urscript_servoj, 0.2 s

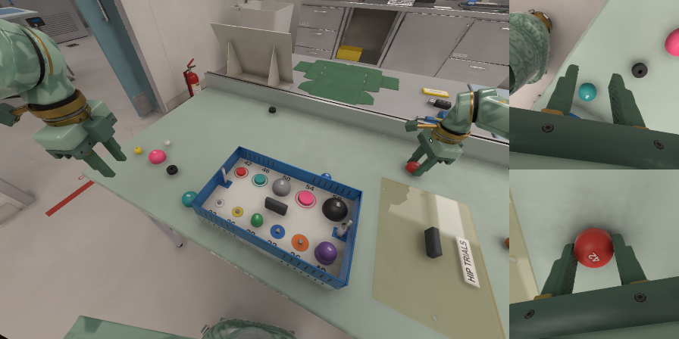R joints 102 39 -110 42 -103 91 -111, 644 -441 19, 0 -2 -100, 100 -8 0, 40. L joints 104 78 -77 124 142 -125 6, 411 352 162, 1 0 -100, 100 8 1, 36. Torso joints 227. Base. Camera 193 11 456, 64 9 -76, 14 -99 0
servoj([1.7834, 0.6739, -1.9172, 0.7252, -1.7951, 1.5853, -1.9366]) # right
rq_move(162) # right
servoj([1.8135, 1.3550, -1.3499, 2.1652, 2.4699, -2.1875, 0.0988]) # left
rq_move(172) # left
set_torso([0.227])
set_base([0.000, 0.000, 0.0000])

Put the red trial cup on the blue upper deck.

servoj([1.8592, 0.7165, -1.9284, 0.9666, -1.8410, 1.6034, -1.7503]) # right
rq_move(184) # right
servoj([1.8128, 1.3548, -1.3500, 2.1640, 2.4688, -2.1869, 0.0974]) # left
set_base([0.000, 0.000, 0.0004])
